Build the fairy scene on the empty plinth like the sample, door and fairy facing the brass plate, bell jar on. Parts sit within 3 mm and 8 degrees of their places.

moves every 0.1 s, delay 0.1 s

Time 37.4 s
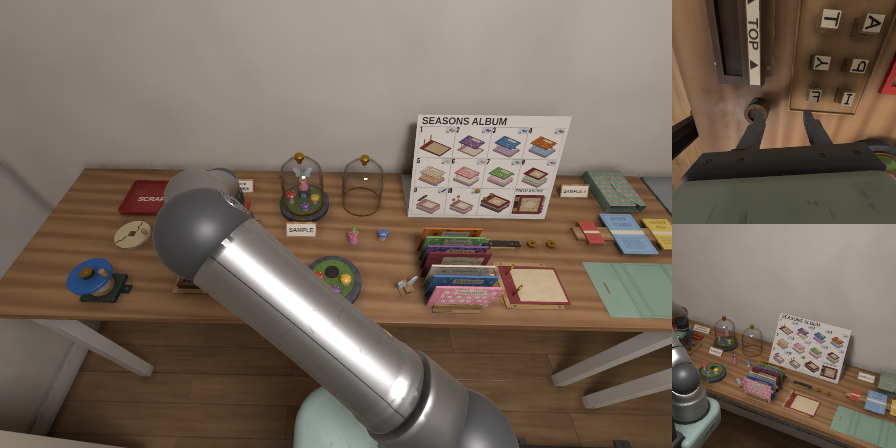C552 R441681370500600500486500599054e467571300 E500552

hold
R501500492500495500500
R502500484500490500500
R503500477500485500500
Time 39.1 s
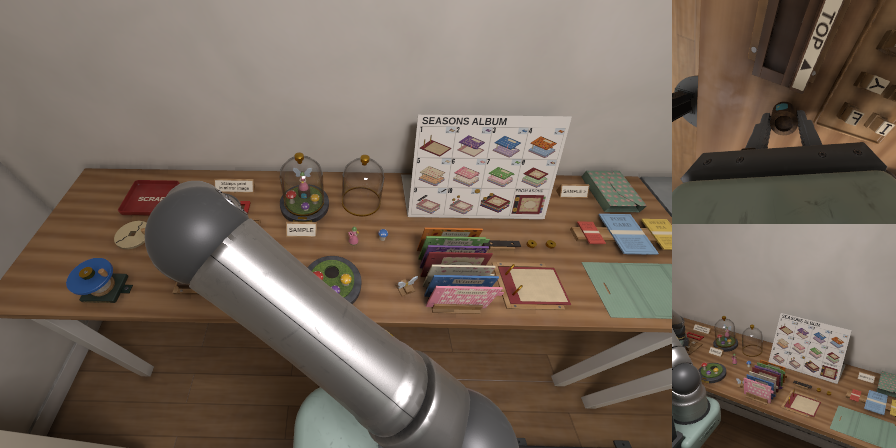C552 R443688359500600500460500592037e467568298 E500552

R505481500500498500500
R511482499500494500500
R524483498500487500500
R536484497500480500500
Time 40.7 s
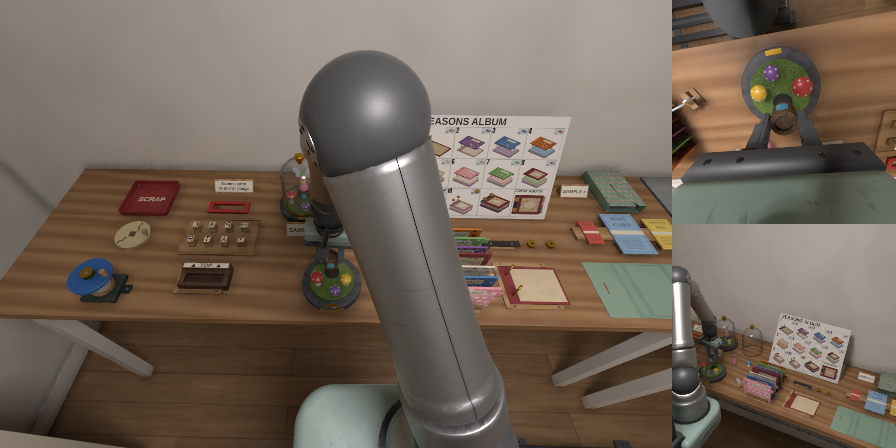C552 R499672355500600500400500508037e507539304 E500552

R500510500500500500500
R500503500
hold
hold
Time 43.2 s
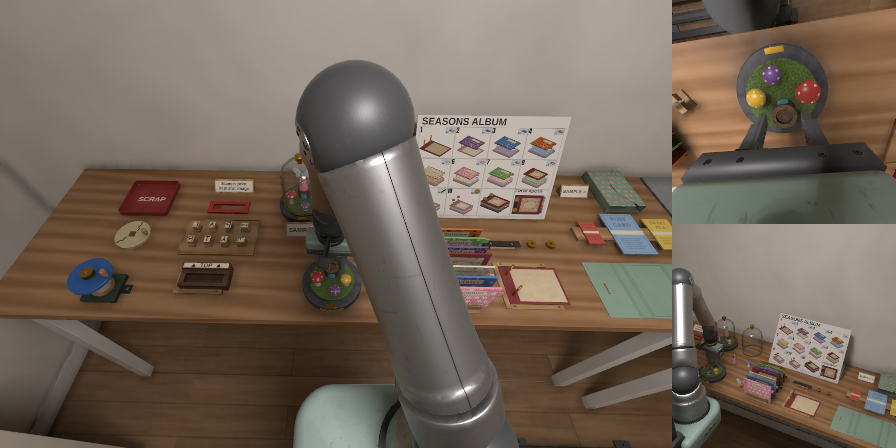C552 R499677355500600500400500505048e506542309 E500552

R512487522500475500500
R517488531500465500500
R519489536500459500500
R520489537500457500500
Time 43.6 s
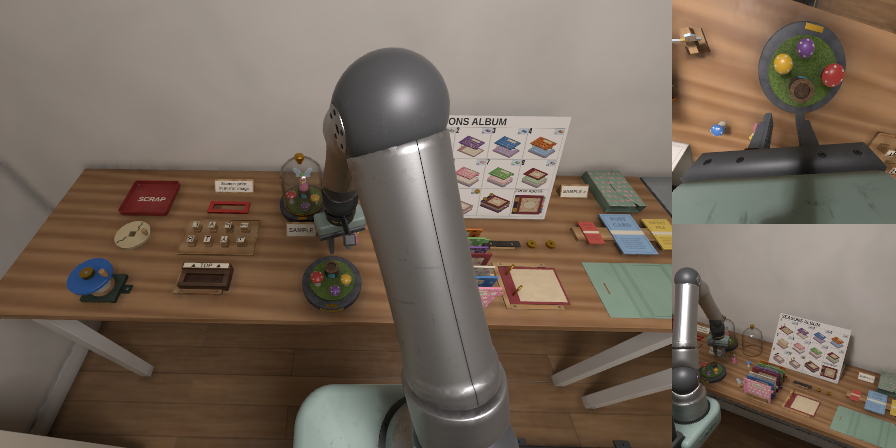C552 R505672366500600500407500463032e513541311 E500552

R519491536500458500500
R517493533500463500500e518508515
R513497525500472500500
R508502515500481500500
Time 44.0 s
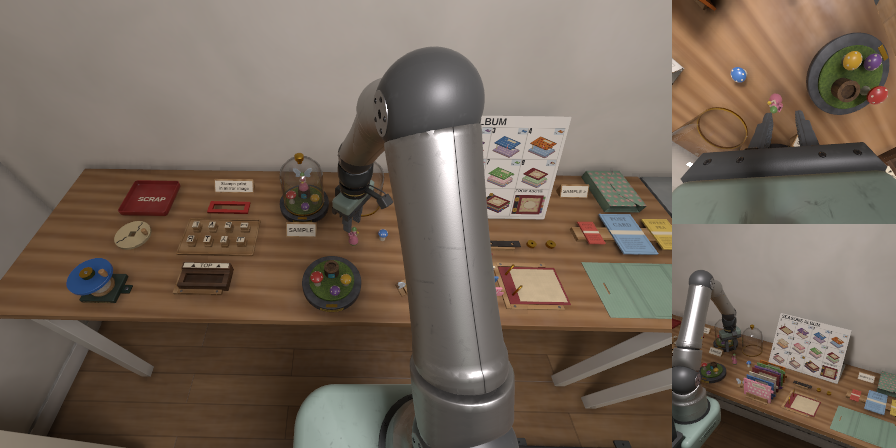C552 R513668381500600500444500417032e523544318 E500552

R504509507501490500500
R501514502
R500510500
R500503500
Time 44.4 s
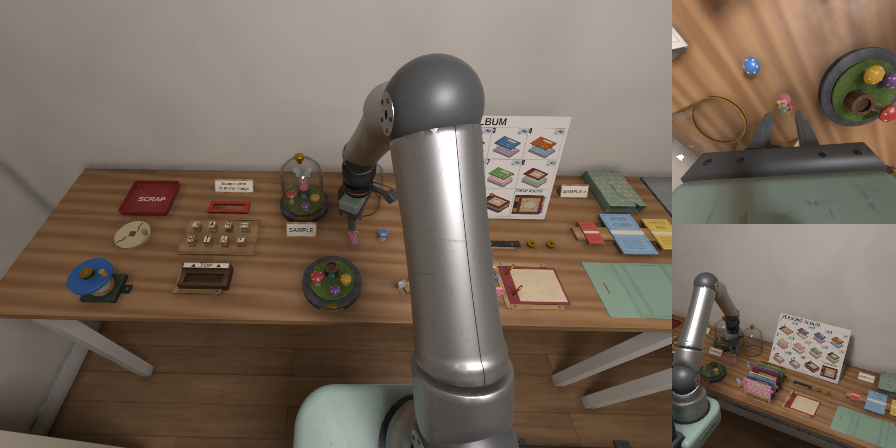C552 R515672384500600500456500410032e526547322 E500552

hold
hold
R499507500500496500500
R499514500500491500500
R500518501
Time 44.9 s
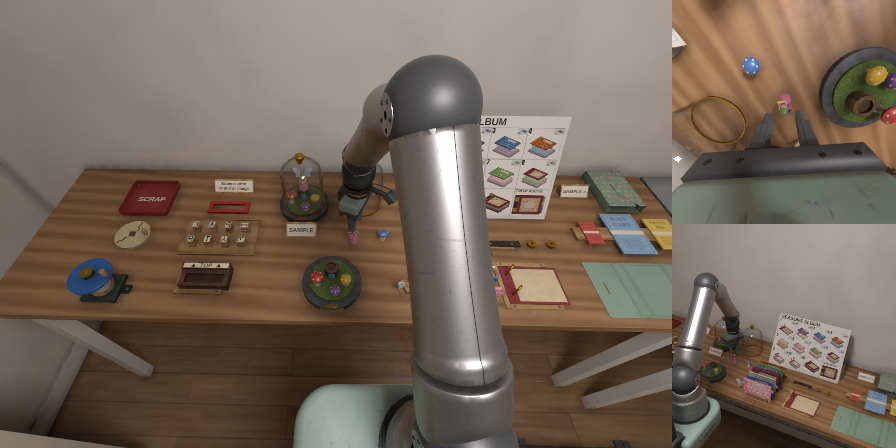C552 R515673384500600500458500409032e526548324 E500552

R501518501500498500500
R500511500
R500503500500500500468
R500500499
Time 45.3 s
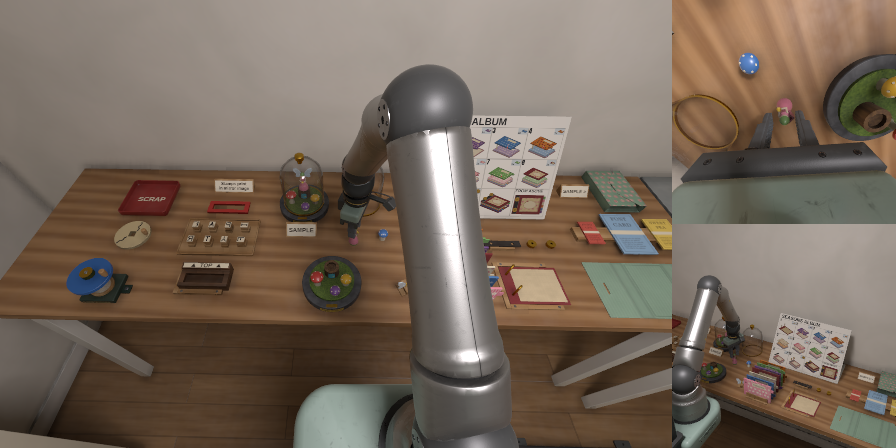C552 R515680384500600500463500407032e526552327 E500552

hold
hold
R500499500
R500491500
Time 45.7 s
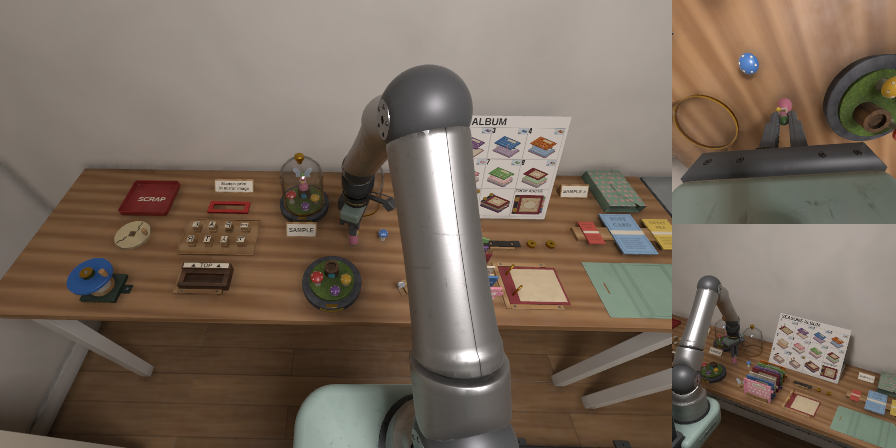C552 R515680384500600500463500407013e526552327 E500552

R500483500500501500500
R498481497500505500500
R496483494500511500500
R494485489500522500500
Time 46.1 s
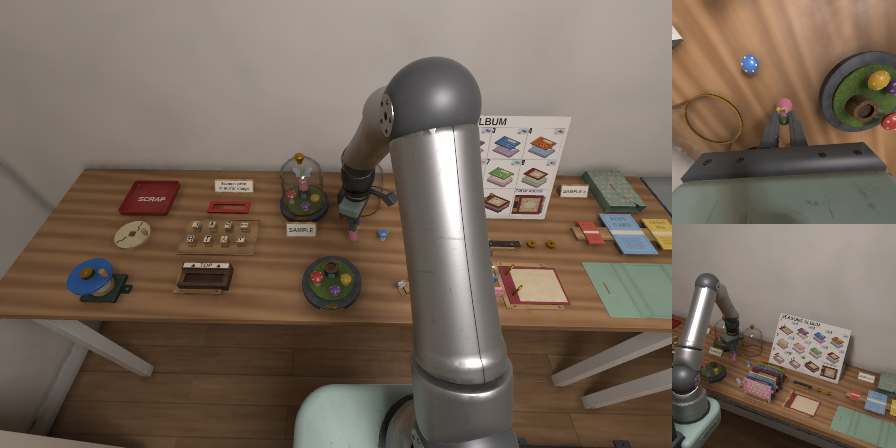C552 R514674383500600500458500409013e526549324 E500552

R492486484500531500500
R490487481500537500500
R489488479499541500500
R488488478499542500500
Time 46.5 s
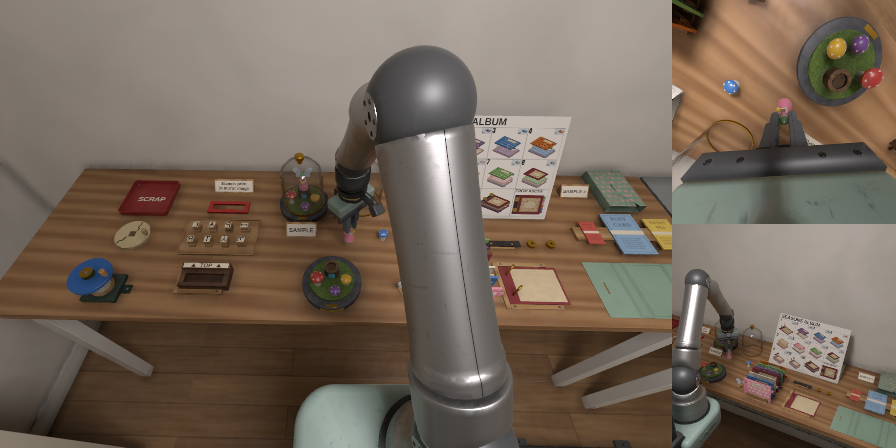C552 R510667376500600500420500441013e521543316 E500552

R488488478500541500500
R489488478500541500500
R489489479500542500500
R488489479500542500500e484492476
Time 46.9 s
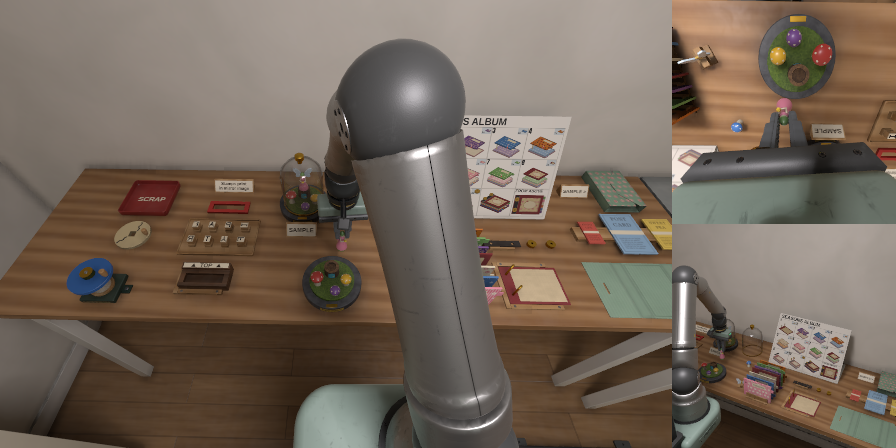C552 R505662366500600500400500500013e514538306 E500552

R488489479500541500500
R490491480499538500500
R492494484499532500500
R494500489500522500500
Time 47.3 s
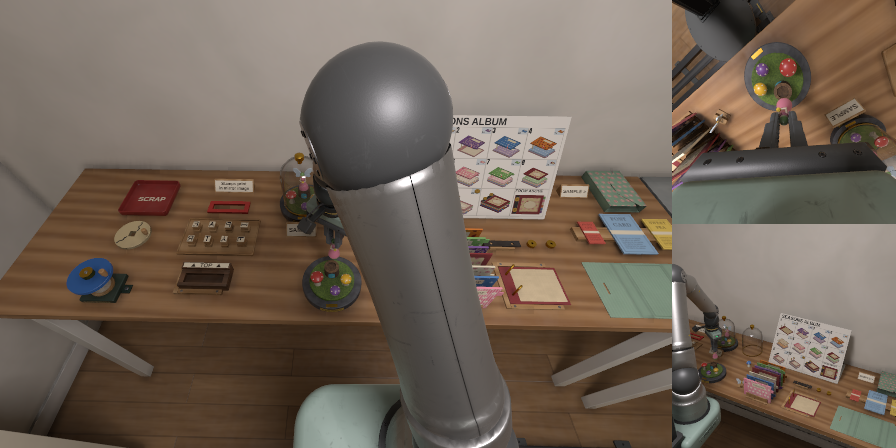C552 R500658357500600500418500557013e508534296 E500552

R496505493500513500500
R499511497500506500500
R500515499
R500510500
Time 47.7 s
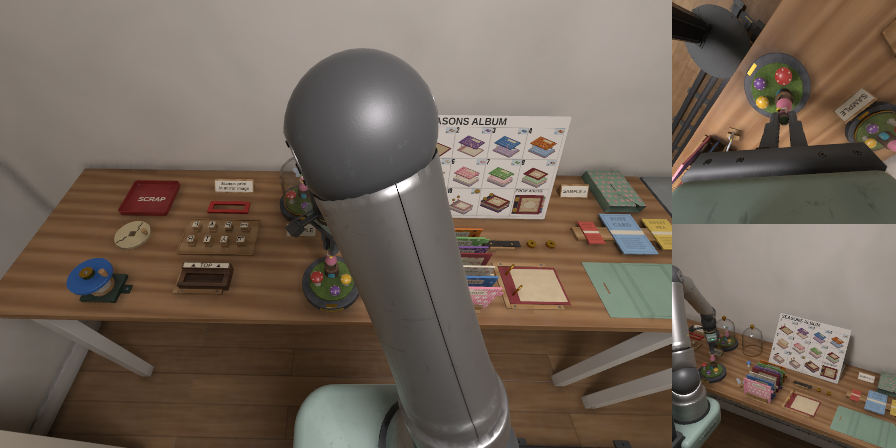C552 R499661355500600500429500571013e506534294 E500552

hold
R500500500
hold
R500501500
R500503500
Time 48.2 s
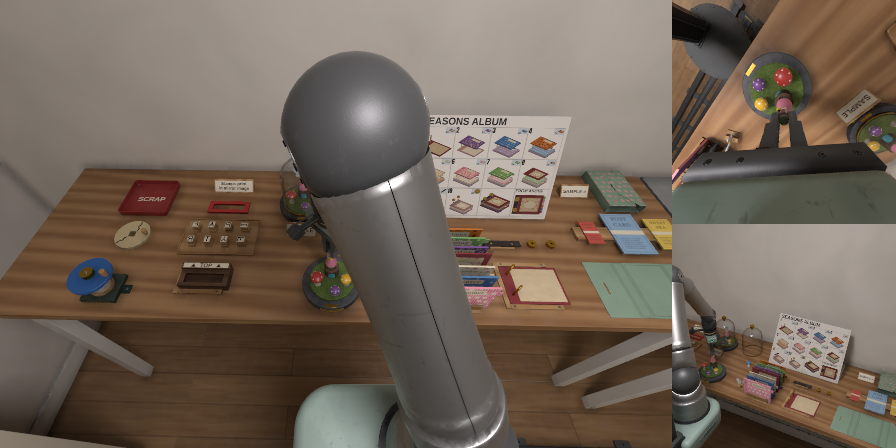C552 R499663355500600500429500570013e505535296 E500552

R501505500
R501506500
R500505500
R500504500
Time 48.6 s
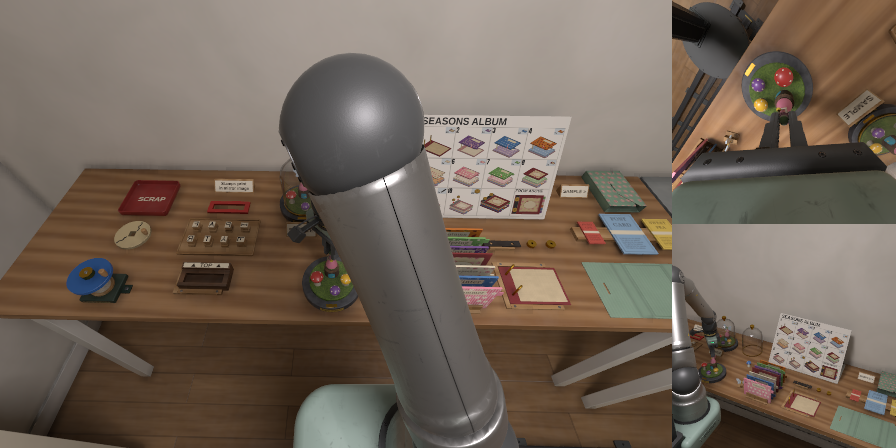C552 R499665355500600500429500570013e504536297 E500552

R500503500
hold
hold
hold
R500502501
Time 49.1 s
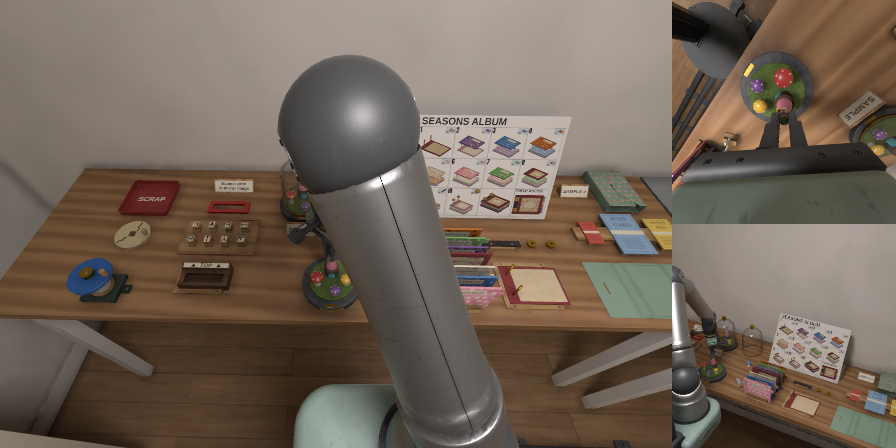C552 R499666355500600500429500570013e504537298 E500552

R500504500
R500503500
R500501500500500500511
hold
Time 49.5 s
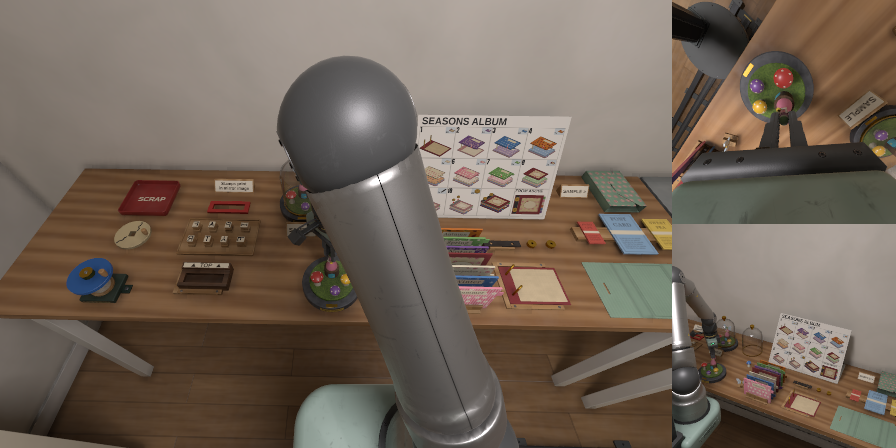C552 R499667355500600500429500570013e504537299 E500552

hold
hold
R500498500
R500490500
R501481500
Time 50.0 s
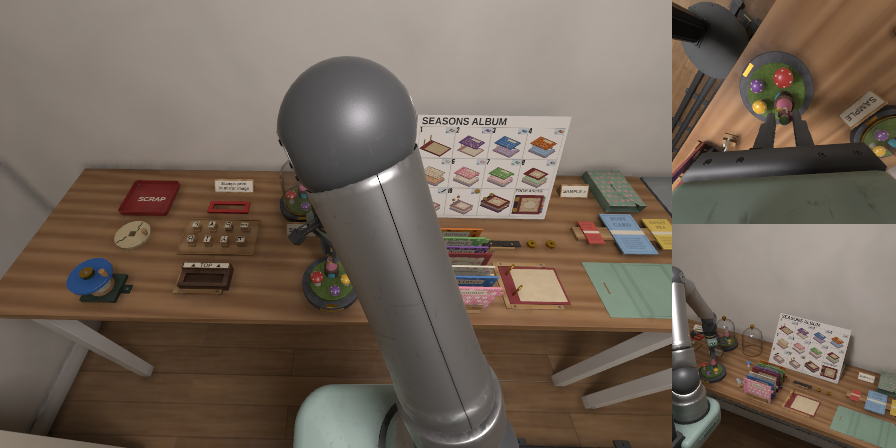C552 R499667355500600500429500570024e504537299 E500552

R504477499500498500500
R509478499500493500540
R521489497500485500540
R534502496500478500527
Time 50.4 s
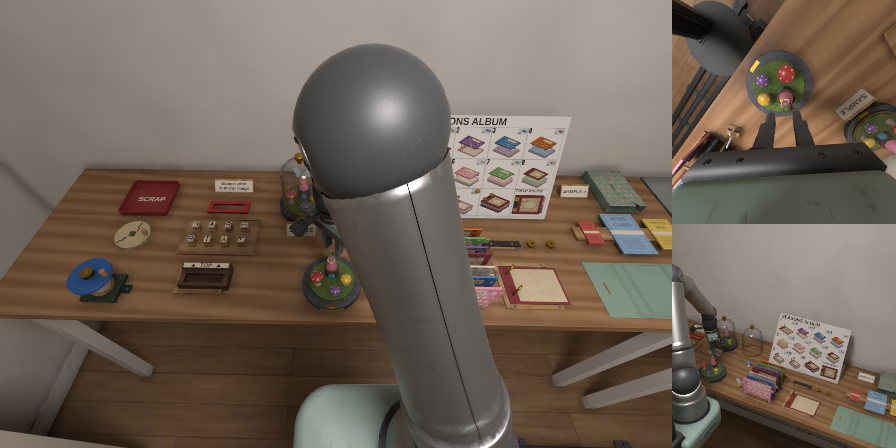C552 R501658355500600500426500567038e508533293 E500552

R544513495500470500500
R551519493500465500500
R554521492500463500500
R554521493500463500500
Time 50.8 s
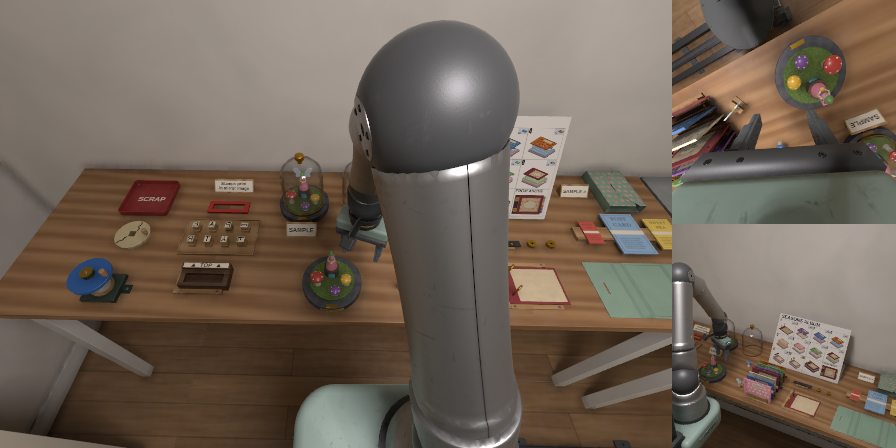C552 R520662352500600500404500529065e519531297 E500552

R549520493500466499500
R542518494500471499500
R530516496500478500500
R520514498500486500500
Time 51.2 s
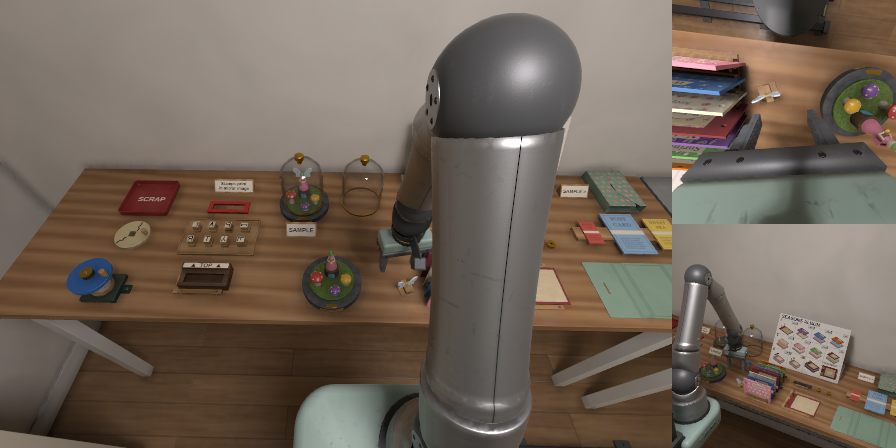C552 R541671349500600500402500479065e533533305 E500552

R510515499500494500500
R502515499500498500500
R500509500
hold
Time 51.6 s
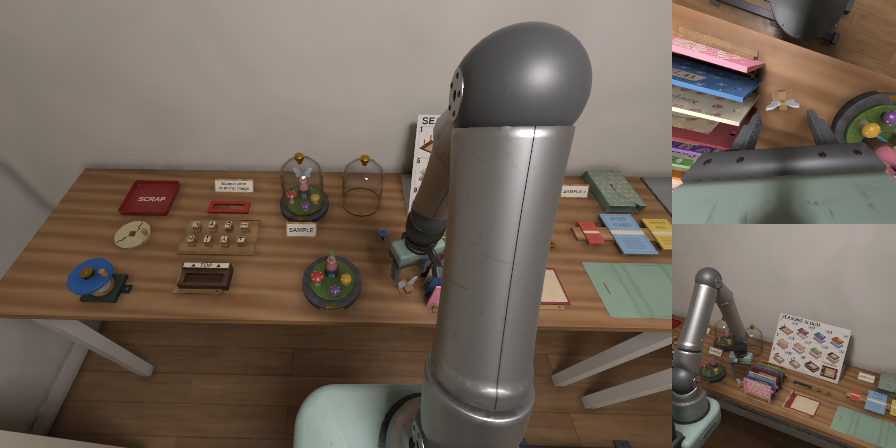C552 R547678348500600500406500466065e538537311 E500552

hold
R500500501
R500501500
R501507499
R503513499
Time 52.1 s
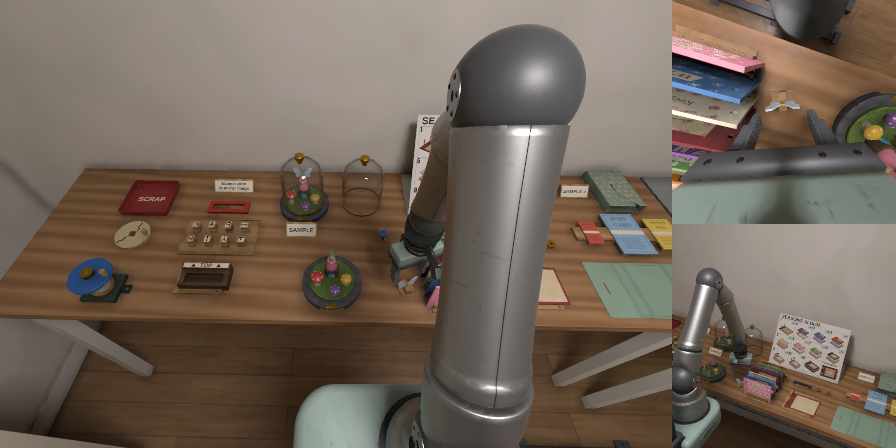C552 R547678348500600500406500466065e538537312 E500552

R503515499
R501513500
R499508500
R500502500500500500486
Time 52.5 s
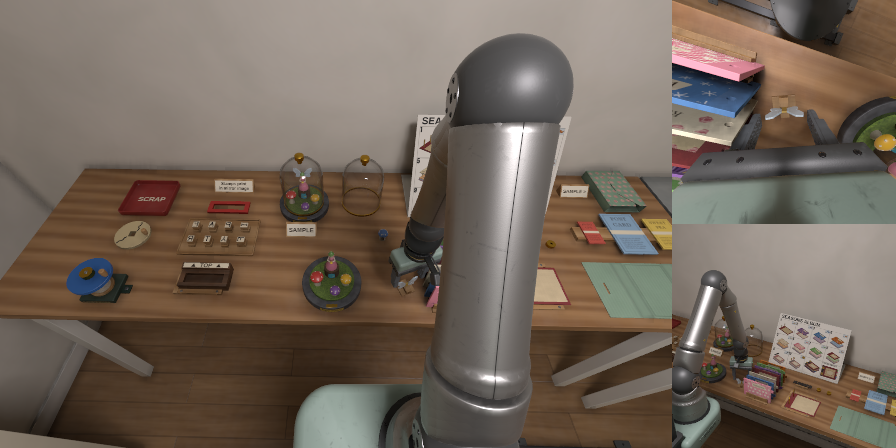C552 R547684348500600500406500466065e540541317 E500552

R500500500
hold
R500500500500500500494
R500498500
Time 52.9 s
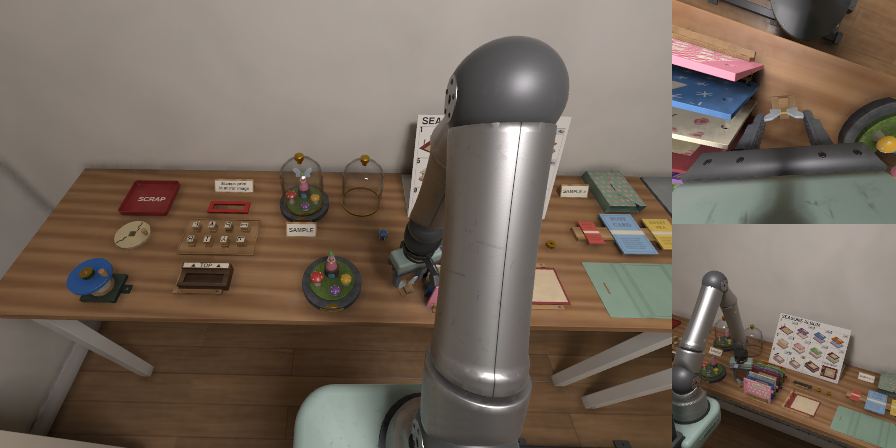C552 R547685348500600500406500466055e540541317 E500552

R500490500
R499481500
R495471501500501500500
R489466502500502500500e482481471
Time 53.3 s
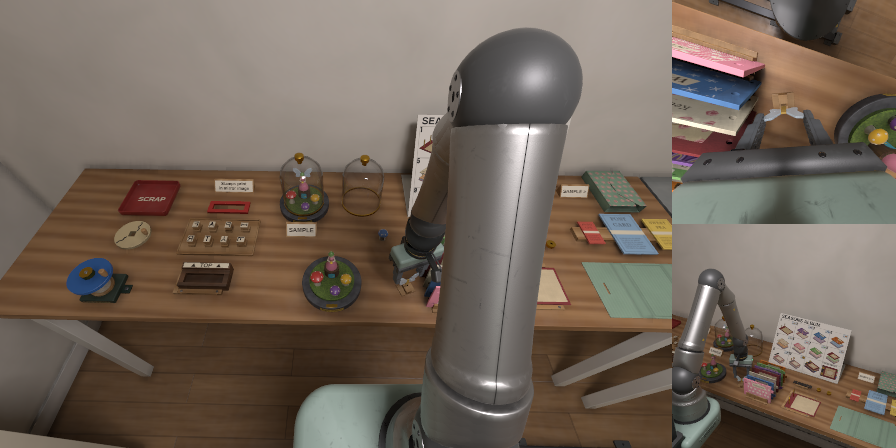C552 R547679348500600500406500466055e539539314 E500552

R473466506500505500500e475484472
R457468509500509499500e474488474
R450471511500511499500e475491478
R447473511500511500500e477494481
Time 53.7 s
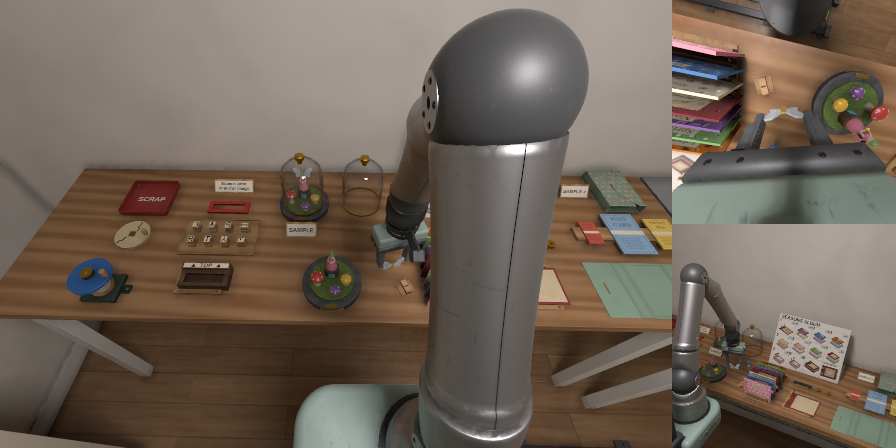C552 R533664351501600500403501476055e530531301 E500552

R447474512500511501500
R448474511499511501500
R452478510500510500500
R458486509500508500500
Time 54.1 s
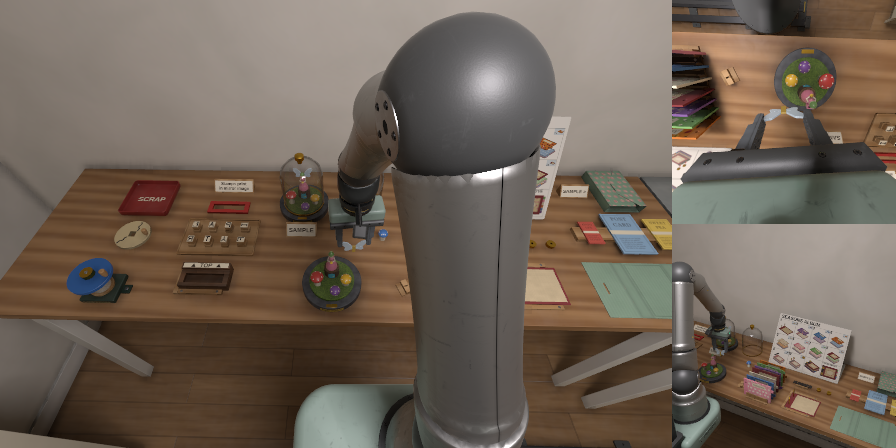C552 R509652356500600500400500492055e520529294 E500552

R472501506500506501500
R486515503
R496521501500501500500
R499520500
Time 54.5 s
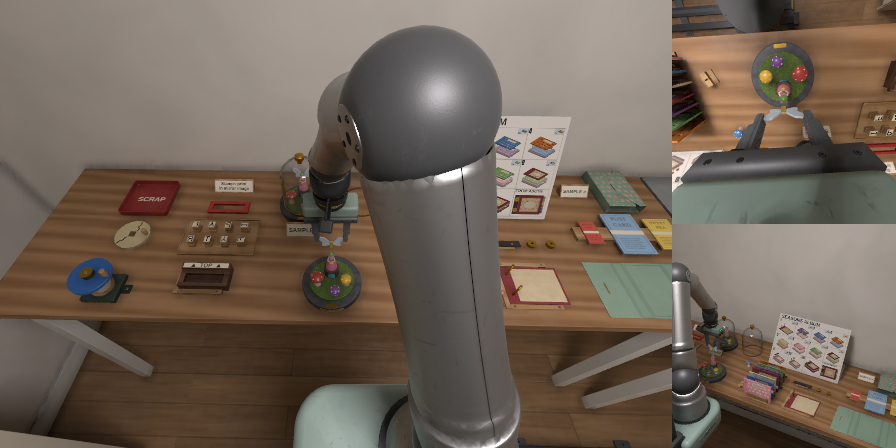C552 R499654358500600500400500499055e515532295 E500552

R500512500
hold
hold
R500500500
R500501500
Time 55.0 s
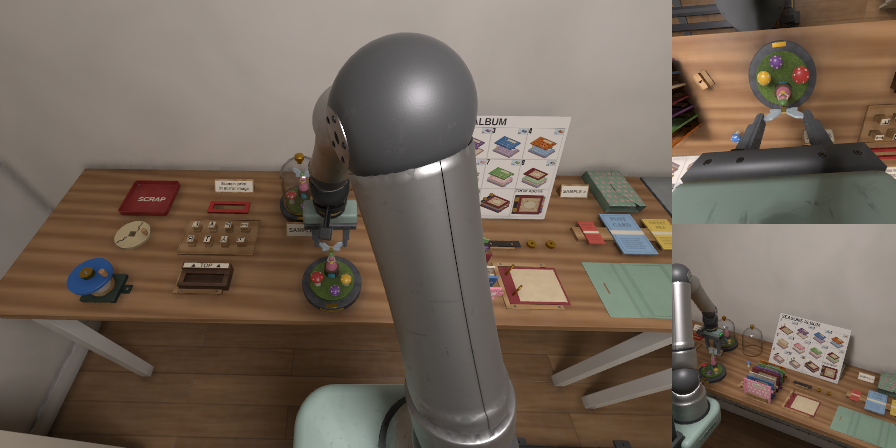C552 R499659358500600500400500500055e513534298 E500552

R500503501
R500505501
R500505501
R500504500
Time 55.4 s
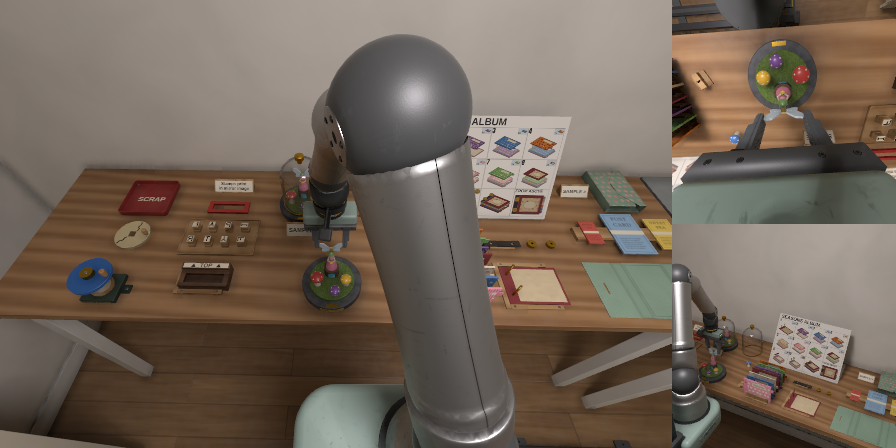C552 R499660359500600500400500500055e512534299 E500552

R500504500
R500503500
hold
R500500500
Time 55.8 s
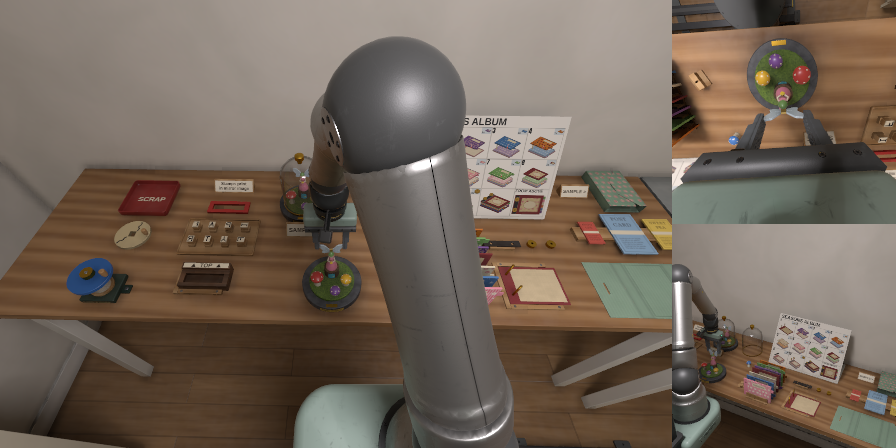C552 R499662359500600500400500500055e512535300 E500552

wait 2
R500504500
R500508500
R500506500
R500502500500500500511
